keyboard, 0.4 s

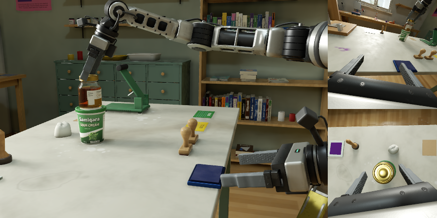R -231 109 1002, -44 90 0, 1 0 100, 90. L 132 234 556, -86 25 45, 47 0 88, 100. Camera 325, 0 21 98, 100 1 0

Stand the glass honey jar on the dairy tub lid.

R> d1 r28
